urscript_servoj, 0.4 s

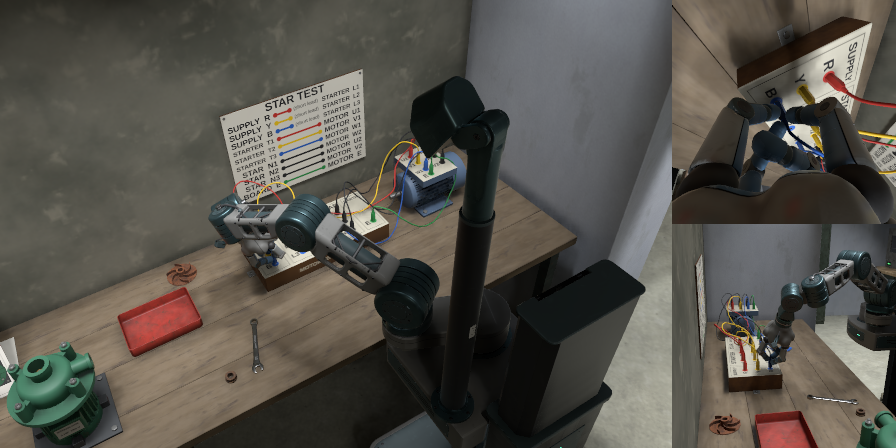R joints -68 33 55 63 49 57 58, 597 282 868, 17 -38 -91, 36 -83 42, 0, tips 0 -20 157, 16 0 154, 0 -24 98, -8 0 151. Torso joints 564. Base. Camera -532 624 2006, 67 -32 -67, -49 -87 -7
servoj([-1.1800, 0.5757, 0.9594, 1.1036, 0.8491, 0.9879, 1.0196])
rq_move(255)
set_thumb([0.000, -0.020, 0.157])
set_index([0.016, 0.000, 0.154])
set_middle([0.000, -0.024, 0.098])
set_ring([-0.008, 0.000, 0.151])
set_torso([0.564])
set_base([0.000, 0.000, 0.0000])

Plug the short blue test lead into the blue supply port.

set_index([0.001, 0.000, 0.146])
set_ring([0.007, 0.000, 0.140])
set_base([0.000, 0.000, -0.0001])
